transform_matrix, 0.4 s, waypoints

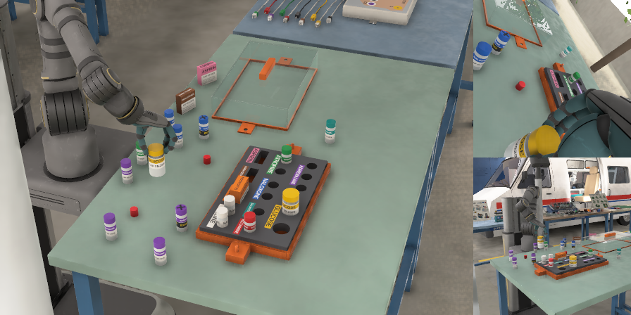R 326 -60 118, 0 0 -100, 78 63 0, 29, tips 13 17 105, 18 58 106, 3 58 105. Camera 1003 -1361 1120, -29 77 -58, 94 34 -1
matrix: -0.628 0.778 0.000 0.326 0.778 0.628 -0.004 -0.060 -0.003 -0.002 -1.000 0.118; gripper: 0.029; thumb: 0.013 0.017 0.105; index: 0.018 0.058 0.106; middle: 0.003 0.058 0.105

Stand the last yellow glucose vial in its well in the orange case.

matrix: -0.414 0.910 -0.005 0.421 0.910 0.414 0.004 -0.081 0.005 -0.003 -1.000 0.149; gripper: 0.014; thumb: 0.015 0.037 0.100; index: 0.017 0.045 0.102; middle: 0.004 0.053 0.103
